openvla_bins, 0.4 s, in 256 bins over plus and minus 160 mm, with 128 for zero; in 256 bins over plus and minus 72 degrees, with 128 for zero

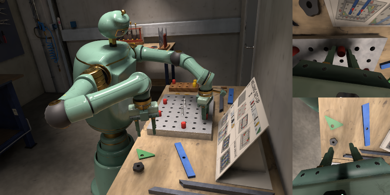R 1 138 905, 12 90 42, 99 -14 2, 50. L 310 94 1185, 11 90 43, -51 42 -75, 35. Base. Camera 674, -10 -90 -42

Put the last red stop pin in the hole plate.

128 128 128 128 128 128 116 127 114 121 128 128 128 78 128 128 128
